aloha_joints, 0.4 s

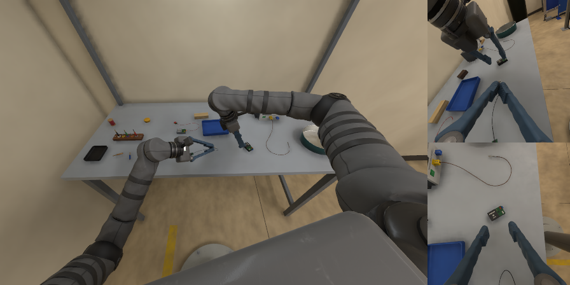R joints 83 39 -90 99 127 -139 28, 519 -273 73, -5 -41 -91, -100 10 1, 48. L joints 25 9 -32 105 -142 79 -97, 504 -122 80, 20 -88 -44, -81 10 -57, 0. Camera 96 -22 576, 65 -18 -74, -27 -96 0
[0.429, 0.151, -0.567, 1.838, -2.487, 1.379, -1.693, 0.00, 1.444, 0.678, -1.577, 1.736, 2.224, -2.427, 0.493, 0.39]

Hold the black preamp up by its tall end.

[0.422, 0.149, -0.579, 1.865, -2.538, 1.346, -1.685, 0.00, 1.542, 0.594, -1.771, 1.273, 2.534, -2.359, 0.942, 0.39]
